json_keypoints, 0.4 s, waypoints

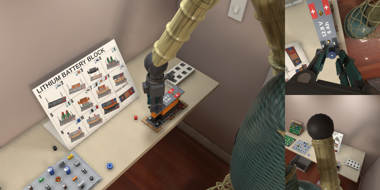R 543 -87 981, -1 -1 -100, -63 78 0, 33. Camera 238 683 1964, 28 -60 -75, -91 -42 0
{"arm": {"points": [543.7, -86.7, 1101.4, 559.7, -108.0, 981.4, 526.4, -66.8, 981.3]}}

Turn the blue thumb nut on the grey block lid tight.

{"arm": {"points": [543.7, -87.1, 1104.4, 570.1, -88.0, 984.3, 517.1, -87.1, 984.4]}}
